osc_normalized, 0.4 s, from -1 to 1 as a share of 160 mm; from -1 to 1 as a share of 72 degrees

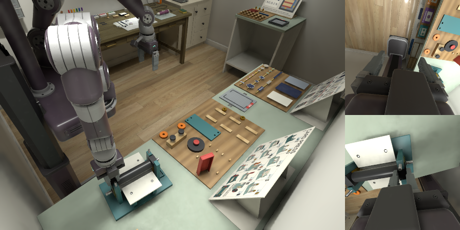R -27 -363 985, 0 0 -100, -99 15 0, 23. L 411 -42 1148, 0 0 -100, 0 -100 0, 94. Base. Camera -166 -767 1679, 53 49 -69, 71 -70 5

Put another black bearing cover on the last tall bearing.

[0.000, 0.001, -0.023, 0.000, 0.000, 0.000, 0.73, 0.000, 0.000, 0.000, 0.000, 0.000, 0.000, -1.00, 0.000, 0.000, 0.000]
